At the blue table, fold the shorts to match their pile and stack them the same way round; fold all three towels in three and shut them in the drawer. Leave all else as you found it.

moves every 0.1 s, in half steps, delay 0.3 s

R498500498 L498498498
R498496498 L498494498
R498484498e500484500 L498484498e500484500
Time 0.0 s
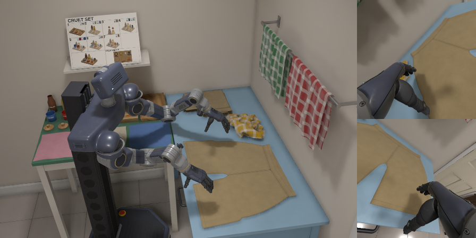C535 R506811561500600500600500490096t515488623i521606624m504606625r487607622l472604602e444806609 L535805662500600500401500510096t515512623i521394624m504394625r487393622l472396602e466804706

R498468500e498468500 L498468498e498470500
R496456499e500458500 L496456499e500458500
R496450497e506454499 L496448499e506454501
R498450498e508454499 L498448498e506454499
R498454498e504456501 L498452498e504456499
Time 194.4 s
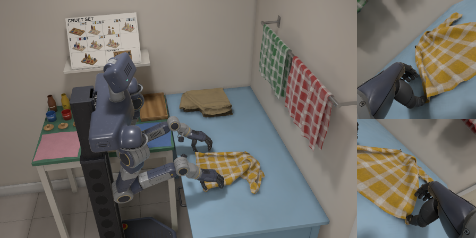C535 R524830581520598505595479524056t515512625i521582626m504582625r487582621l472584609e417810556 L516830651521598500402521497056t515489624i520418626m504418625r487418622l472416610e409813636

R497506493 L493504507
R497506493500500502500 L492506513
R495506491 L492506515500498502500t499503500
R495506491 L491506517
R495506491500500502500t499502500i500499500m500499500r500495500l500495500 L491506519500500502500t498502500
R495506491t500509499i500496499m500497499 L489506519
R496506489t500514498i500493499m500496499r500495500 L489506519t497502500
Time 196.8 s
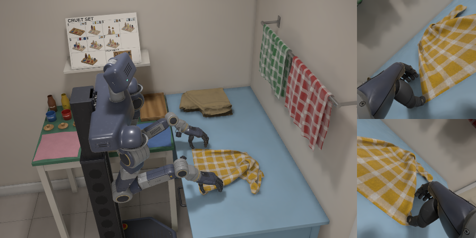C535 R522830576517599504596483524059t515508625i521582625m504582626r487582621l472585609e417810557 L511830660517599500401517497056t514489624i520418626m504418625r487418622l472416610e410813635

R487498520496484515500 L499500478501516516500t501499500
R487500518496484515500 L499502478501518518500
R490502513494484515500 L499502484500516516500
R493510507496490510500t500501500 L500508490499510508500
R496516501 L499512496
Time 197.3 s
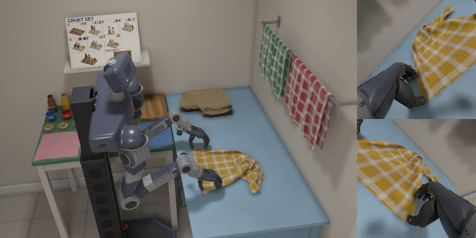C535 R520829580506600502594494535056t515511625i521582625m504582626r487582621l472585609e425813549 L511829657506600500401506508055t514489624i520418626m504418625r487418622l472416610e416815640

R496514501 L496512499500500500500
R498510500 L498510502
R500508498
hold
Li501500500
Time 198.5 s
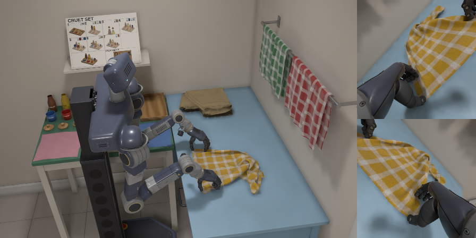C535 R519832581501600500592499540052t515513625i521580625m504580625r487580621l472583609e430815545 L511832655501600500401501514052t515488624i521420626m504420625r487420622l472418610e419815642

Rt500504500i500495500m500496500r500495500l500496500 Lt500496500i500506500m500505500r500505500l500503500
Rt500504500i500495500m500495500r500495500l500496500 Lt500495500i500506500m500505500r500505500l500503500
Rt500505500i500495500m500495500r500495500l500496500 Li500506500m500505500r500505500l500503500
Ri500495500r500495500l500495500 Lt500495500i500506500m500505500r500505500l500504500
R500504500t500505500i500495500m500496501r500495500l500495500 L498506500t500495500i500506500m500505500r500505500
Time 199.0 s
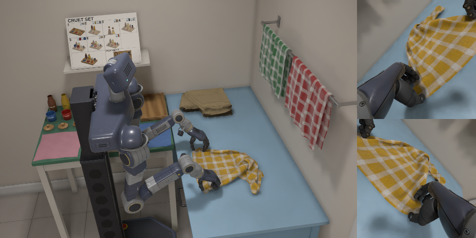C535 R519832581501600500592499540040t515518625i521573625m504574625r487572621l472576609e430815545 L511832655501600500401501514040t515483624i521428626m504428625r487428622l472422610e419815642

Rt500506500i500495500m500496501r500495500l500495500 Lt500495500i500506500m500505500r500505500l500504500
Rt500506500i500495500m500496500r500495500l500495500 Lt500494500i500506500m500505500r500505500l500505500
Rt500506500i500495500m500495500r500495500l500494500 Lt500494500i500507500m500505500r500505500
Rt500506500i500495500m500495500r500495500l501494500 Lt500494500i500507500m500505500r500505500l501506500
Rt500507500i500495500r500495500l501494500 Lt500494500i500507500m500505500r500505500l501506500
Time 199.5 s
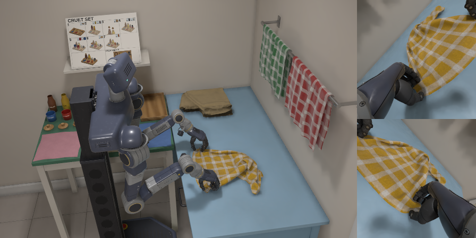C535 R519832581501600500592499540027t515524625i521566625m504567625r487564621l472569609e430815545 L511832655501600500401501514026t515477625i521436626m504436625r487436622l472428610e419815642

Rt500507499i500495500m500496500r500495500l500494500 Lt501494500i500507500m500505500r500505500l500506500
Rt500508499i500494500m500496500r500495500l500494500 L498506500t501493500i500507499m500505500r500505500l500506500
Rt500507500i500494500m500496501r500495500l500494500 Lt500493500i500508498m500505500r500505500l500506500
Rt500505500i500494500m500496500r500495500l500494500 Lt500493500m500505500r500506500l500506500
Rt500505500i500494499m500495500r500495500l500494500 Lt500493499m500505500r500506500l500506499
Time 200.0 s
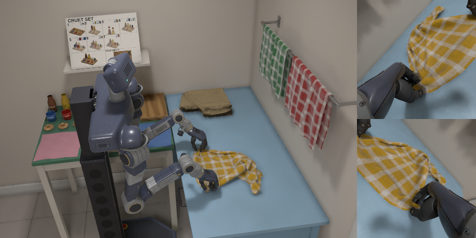C535 R519832581501600500592499540012t515532625i521558626m504560625r487557621l472559610e430815545 L511832655501600500401501514010t515470625i521446627m504444625r487444622l472437610e419815642

Rt500507500i500493499m500495500r500495500l500494500 Lt500497499m500505500r500505500l500506499
Ri500493498m500495500r500496500 Lt501488497i499504499m500502499l500507500
Rt500504499m500495500 Lt502474490i498511495m500505496
Rt500503498i500497499m500494499 Lt504462482i498518491m501508494
Rt501519493i499490496m500495497 Lt505459479i498521490m501510495
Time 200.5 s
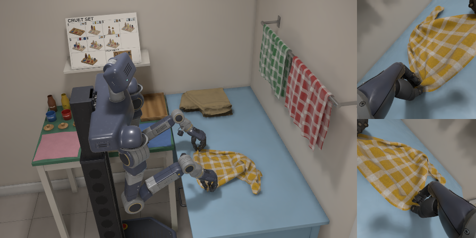C535 R519832581501600500592499540001t515537626i521553626m504554626r487549622l472550610e430815545 L510832655500600500401500514001t515467625i521451625m504450626r487452622l472447609e419815642

Rt503534486i498484493m501493496
Rt505544477i497478489m501491494 Lm500509495
hold
Ri496478489 Lm501508495
Rt505540478
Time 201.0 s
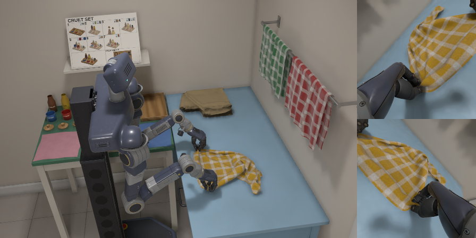C535 R519832581501600500592499540000t516539625i523552626m504552625r487547622l472548610e430815545 L511832655501600500401501514000t515464625i521451625m504452624r487453622l472451609e419815642

R500506498
hold
L500506498
hold
hold
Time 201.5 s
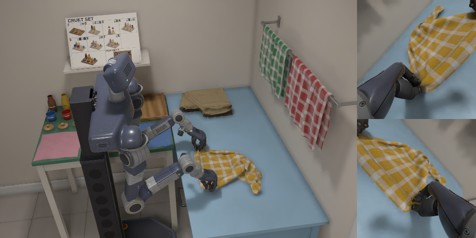C535 R519832581501600500592499540000t514541625i521552626m504552625r487547622l472548610e430815545 L511832655501600500401501514000t515464625i521451625m506453624r487453622l472451609e419815642

hold
R500506500
hold
hold
hold
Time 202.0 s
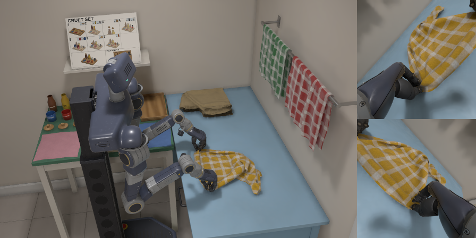C535 R519832581501600500592499540000t514541625i521552626m504552625r487547622l472548610e430815545 L511832655500600500401500514000t515464625i521451625m506453624r487453622l472451609e419815643

R500506500
hold
L500506498
hold
R502506500
hold
R500506498
hold
L500506500
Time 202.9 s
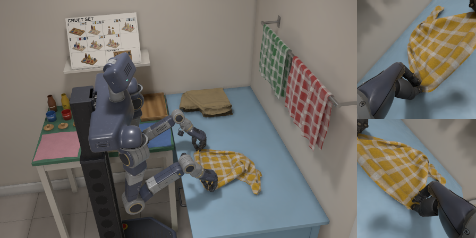C535 R519832581501600500592499540000t514541625i521552626m504552625r487547622l472548610e431815544 L511832655500600500401500514000t515464625i521451625m506453624r487453622l472451609e420815643

hold
hold
R502488498500500500500 L500488500500500498500
R507466497501502496500 L500466498501498496500
R512444498503502492500 L504444499499498492500
R515428496504502490500e578498429 L506428499498498490500
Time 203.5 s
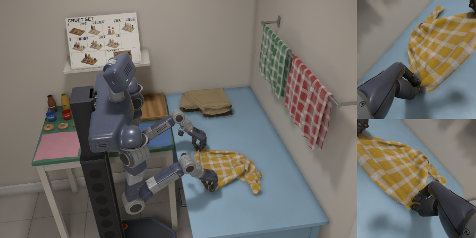C535 R519832581500600500592499540000t514541625i521552626m504552625r487547622l472548610e431815544 L511832655500600500401500515000t515464625i521451625m506453624r487453622l472451609e420815643

R517424495504502490500 L509424497498498490500
R521426495506500489500 L513426496498500488500
R525428496506500487500 L516428499498500486500
R525428494506500487500 L520428499498500486500i497522489
R527428494506500487500 L525428498498500488500
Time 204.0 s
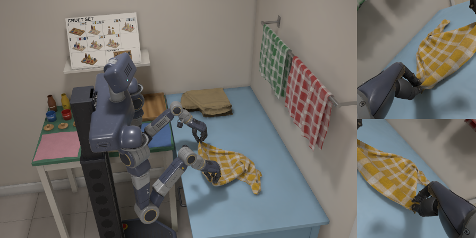C535 R524815580508600503592491539000t514541625i521552626m504552625r487547622l472548610e447814530 L513815655509600499401509513000t515464625i521451625m506453624r487453622l472451609e426816647

R531430495506500487500 L531430497498500488500
R533430493506500487500 L535430497498500486500e556482541
R533430493506500487500 L535430497498500486500e556480541
R533432493506500487500 L537432498498500486500
R535432493506500487500e553462482 L539432496498500486500
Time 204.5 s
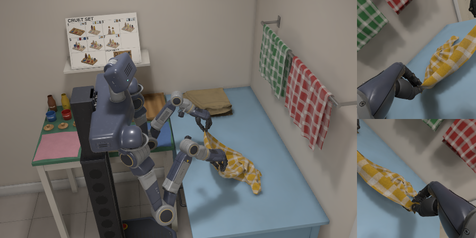C535 R533795579521597508590478538000t514541625i521552626m504552625r487547622l472548610e466808521 L521795654522598497403522513000t516464625i522451625m506453624r487453622l472451609e440814655

R537432494506500487500 L539432496498500486500t505460479
R537432494506500487500 L537432498498500486500
R535432495506500487500 L536432500498500486500
R535432495506500487500 L537432498498498486500
R535434495504502488500 L537434498498498486500
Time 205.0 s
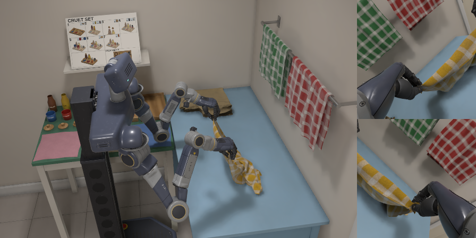C535 R544776577532594514586465536000t514541625i521552626m504552625r487547622l472548610e482798516 L533776653534594495407535512000t516464625i522450625m506453624r487453622l472451609e456807665

R535434495504502488500 L535434497498498488500
R537434496504502488500 L536432500500498488500
R537434498506502489500e533458497 L536432500500498488500
R539434498506502487500 L537434498500498488500
R539434496504504486500 L539434498498498486500
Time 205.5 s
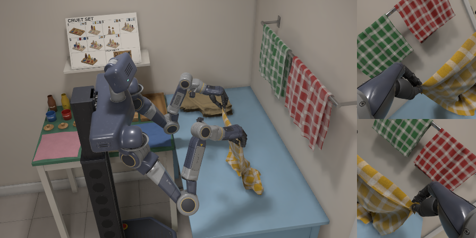C535 R555757576543589517582454534000t514541625i521552626m504552625r487547622l472548610e493787515 L544757653545589494412546510000t516463625i522450626m506453624r487453622l472451609e471796669

R539434498504504488500 L541434498498498486500
R541434498506502489500 L540436500500496488500
R541436498506502489500 L540436500500498488500
R540438500504502488500 L540436500498498488500
R542438501504502486500 L542438501498498488500
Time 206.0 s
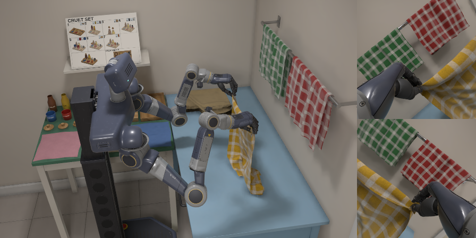C535 R566739576552583520578444530000t514541625i521552626m504552625r487547622l472548610e502776516 L556739652555583495417556508000t516463625i522450626m506453624r487453622l472451609e482784670

R544438501504502486500e517462507 L542440501500498486500
R544440501506504487500e517462511 L544440503500496486500
R544440501506504487500e514468512 L546440503499496484500
R548442501504504485500 L546442501499496484500
R548446503504504485500 L546446503500496486500
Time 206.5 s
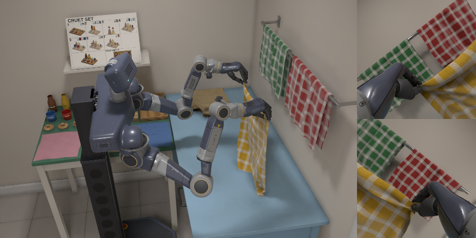C535 R580722576561576522572435526000t514541625i521552626m504552625r487547622l472548610e508765518 L569722652564576495424565506000t516463625i522450626m506453624r487453622l472451609e490772669

R536458502504504488500 L536458504500496488500
R524470502503502492500 L524470502500498490500
R510484502 L510484500
L500494500
R496498499500500498500
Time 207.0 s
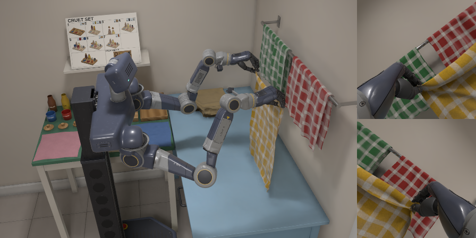C535 R592708577570568522565427521000t514541625i521552626m504552625r487547622l472548610e512756522 L582708653573568497432573503000t516463625i522450626m506453624r487453622l472451609e495762667

hold
R498498500500500498500
hold
hold
hold
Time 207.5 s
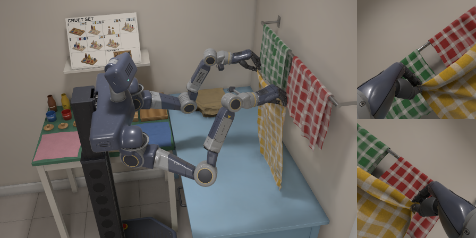C535 R593707577571567523564426521000t514541625i521552626m504552625r487547622l472548610e512755523 L583707653574567497433574503000t516463625i522450626m506452624r487453622l472451609e495761667

hold
hold
hold
hold
hold
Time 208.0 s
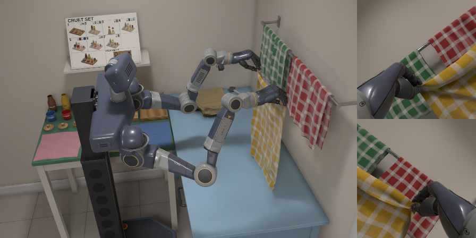C535 R594707577571567523563426521000t514541625i521552626m504552625r487547622l472548610e512755523 L583707653574567497433574503000t516463625i522450626m506452624r487453622l472451609e495761667

hold
hold
hold
hold
hold
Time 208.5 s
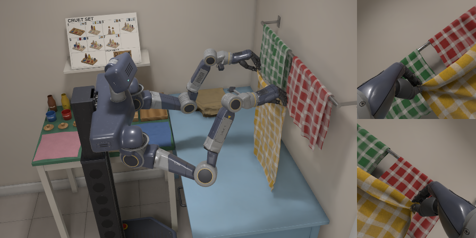C535 R594707577571567523564426521000t514541625i521552626m504552625r487547622l472548610e512755523 L583707653574567497433574503000t516463625i522450626m506452624r487453622l472451609e495761667

hold
hold
hold
hold
hold
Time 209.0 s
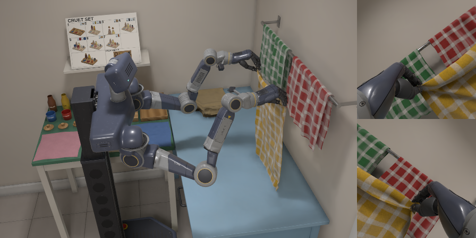C535 R594707577571567523564426521000t514541625i521552626m504552625r487547622l472548610e512755523 L583707653574567497433574503000t516463625i522450626m506452624r487453622l472451609e495761667

hold
hold
hold
hold
hold
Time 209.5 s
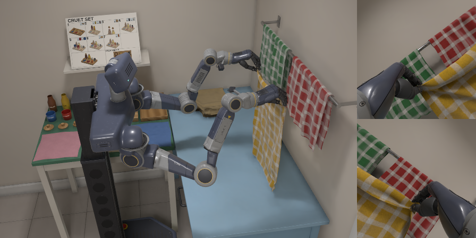C535 R594707577571567523564426521000t514541625i521552626m504552625r487547622l472548610e512755523 L583707653574567497433574503000t516463625i522450626m506452624r487453622l472451609e495761667

hold
hold
hold
hold
hold
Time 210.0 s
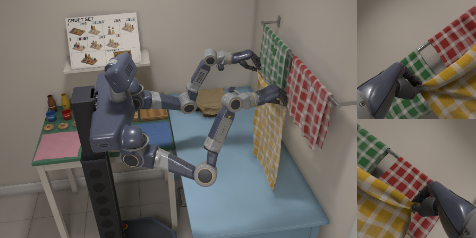C535 R594707577571567523564426521000t514541625i521552626m504552625r487547622l472548610e512755523 L583707653574567497433574503000t516463625i522450626m506452624r487453622l472451609e495761667

hold
hold
R504498501 L506498501
R514500502 L514498502
R522500503 L522500503
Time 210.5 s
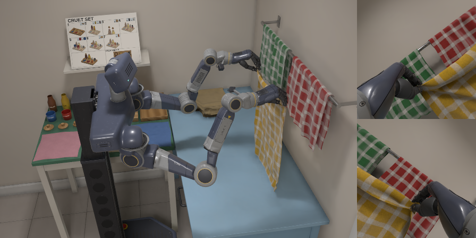C535 R594707577571567523564426521000t514541625i521552626m504552625r487547622l472548610e512755523 L583707653574567497433574503000t516463625i522450626m506452624r487453622l472451609e495761667

R528500504 L528500504
R530502505 L530502505
R530502505 L530502505
R524502504 L524502504
R516502502 L516502502
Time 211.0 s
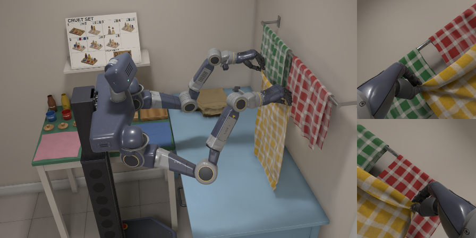C535 R600707577571567523564426521000t514541625i521552626m504552625r487547622l472548610e513754525 L589707654574567497433574503000t516463625i522450626m506452624r487453622l472451609e496759666

R506506501 L506504501
R498508500500500502500 L498508500500500500500
R486512498 L486514498500500502500
R474516496499500504500 L476518498499500504500
R466522495499500506500e494516485 L466522497501500506500
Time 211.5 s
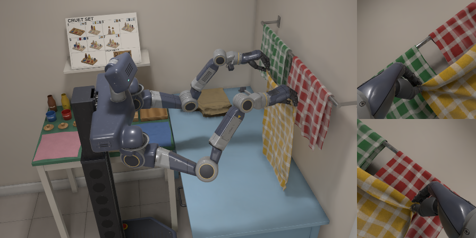C535 R605709578571567523564426521000t514541625i521552626m504552625r487547622l472548610e513753527 L595709654574567497433574503000t516463625i522450626m506452624r487453622l472451609e497758665

R462524496497500506500 L460522494501500506500
R456528495497500508500 L457528493501500508500
R453532493496498510500 L455530493500502510500
R453534493496498510500 L452534495500502510500e486526512
R453536493496498512500 L450538494500502512500
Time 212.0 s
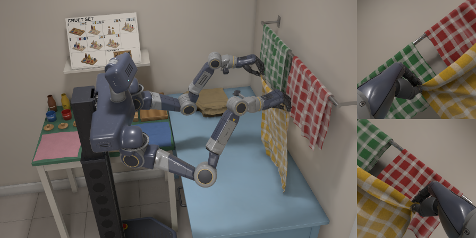C535 R597715577567571522567429522000t514541625i521552626m504552625r487547622l472548610e512757524 L587715653571571497430571503000t516463625i522450626m506452624r487453622l472451609e495763666

R450542494496496512500 L451542492500504512500
R450546494496496514500 L451544492500504514500
R453548493496498514500 L452548495501502516500
R452548495494498513500 L453548493502502514500
R452548495494496515500e484520483 L453548493500504514500
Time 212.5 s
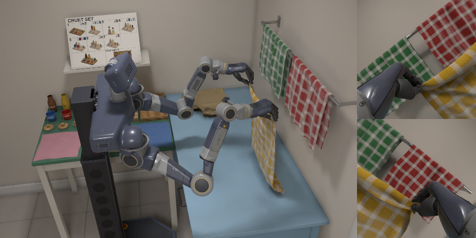C535 R584726575560578521573437526000t514541625i521552626m504552625r487547622l472548610e508765520 L574726652563578496423563505000t516463625i522450626m506453624r487453622l472451609e491772668

R452546495496496515500e484520483 L453548493502504514500
R453548493496498514500e482524485 L452548495502504514500
R453548493494496513500e481528489 L452548495501504516500
R453548493494496513500e483524495 L453548493501502516500
R452548495494498513500e483524493 L453548493502502514500
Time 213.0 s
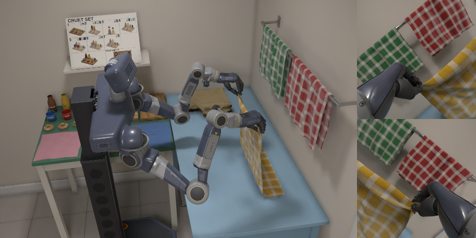C535 R571740574548586519580448530000t514541625i521552626m504553625r487547622l472548610e504772516 L561740650552585496415552508000t516463625i522450626m506453624r487453622l472451609e486780669

R452548495494498513500 L452548495502504514500
R452548495494496515500 L452548495502504514500
R452548495494496515500 L453548493502502514500
R453548493494498513500 L453548493502502514500
R453548493496498514500 L453548493502504514500
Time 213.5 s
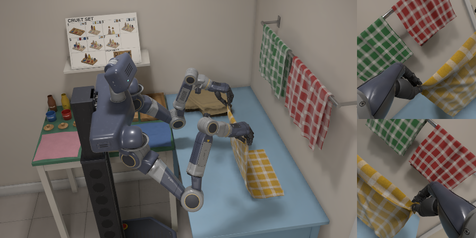C535 R558754572537592515585460535000t514542625i521552626m504553625r487547622l472548610e498780513 L547754648540592496409540511000t516463625i522450626m506453624r487453622l472451609e480788669

R452548495496496514500 L453548493501504516500
R452548495494496513500 L453548493501504516500
R453550493492496513500 L455550493502504514500
R455550493494498513500 L455550493502502514500
R454548495494498513500e468524495 L453548493502502514500
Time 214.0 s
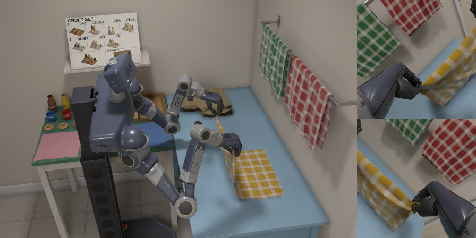C535 R545768570525596511588473539000t514542625i521552626m504553625r487547622l472548610e491788512 L534768646526596496405527514000t516463625i522450626m506452624r487453622l472451609e472796667

R452548495494496513500 L453548493502504514500
R452548495494496513500 L453550493502504514500
R452548495494498513500 L453550493504502515500
R452550495492498513500 L453548493504502515500
R454550495492496513500 L454548495502504512500
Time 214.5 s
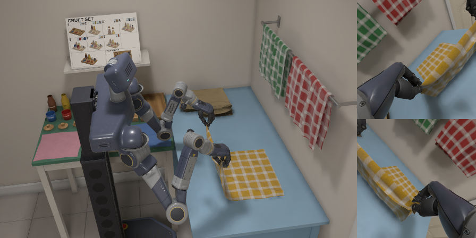C535 R531782568512599506589486543000t514542625i521553626m504553625r487547622l472548610e482796512 L521782644513599497402514517000t516463625i522450626m506452624r487453622l472451609e462804665

R455548493494496513500 L454548495502504512500
R459540494494498511500 L459542494502502512500
R466534497495498509500 L467534493502502510500
R476526498497498506500 L476526496503502509500
R482518497497500504500 L482518499
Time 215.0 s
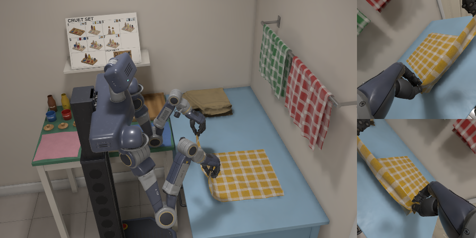C535 R518796566500600500589500546000t514542625i521553626m504553625r487547622l472548610e469804514 L508796643501600500402501520000t516463625i522450626m506452624r487453622l472451609e448811659

R488510498497500504500 L490508500500500502500
L496502499500500502500
hold
R500498500
hold
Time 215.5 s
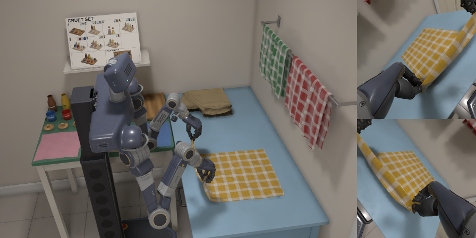C535 R513802566495600497588505546000t514542625i521553626m504553625r487547622l472548610e462808517 L503801642495600501402495521000t516462625i522450626m506452624r487453622l472451609e441813656

hold
hold
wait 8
R508500501500500502500 L508500501500500502500
R520502501499502504500 L520502501501498504500
R532504503497504504500 L534504503501496504500
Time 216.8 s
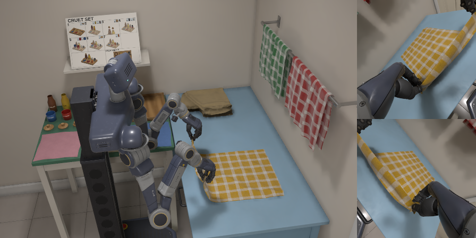C535 R514801566495600497588505546000t514542625i521553626m504553625r487547622l472548610e462808517 L503801642495600501402495521000t516462625i522450626m506452624r487453622l472451609e441813656

R538506504497504506500e536480487 L542506505501496506500
R538508504497504506500 L542510505501496506500
R538512504497504506500 L540512504501496506500
R536514504497506506500 L538512502501496506500
R536514504497506506500 L538512502501494506500
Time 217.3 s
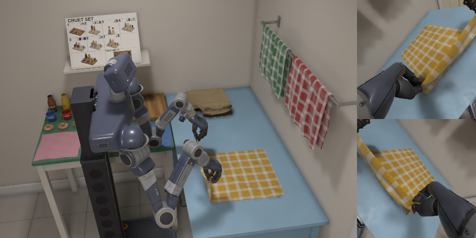C535 R521803566491599495589510544000t514542625i521553626m504553625r487547622l472548610e468805515 L511803643490599502402490519000t516462625i522450626m506452624r487453622l472451609e447811659

R536516504497504508500 L540518504501494508500
R536520504497504508500 L538522504501496508500
R534524503497506506500 L536524504501496506500e519488511
R532526501497506506500 L536526504501496506500
R530528503497504508500 L532528503501494508500
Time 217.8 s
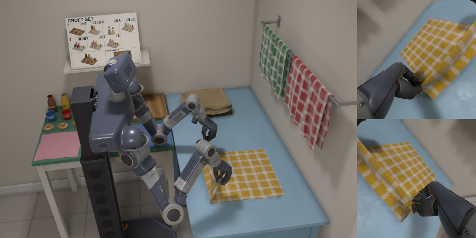C535 R533808567482598493590519539000t514542624i521553626m504553625r487547622l472548610e477800515 L524808644481598502403481513000t516462625i522450626m506452624r487453622l472451609e456807661

R530530503497504508500 L530530501501494506500
R526532502497504506500 L528532502501496506500
R524532502497504506500 L526532502501496506500
R520534501497504506500 L524532502501496506500
R520534501497506504500 L522536501501496506500
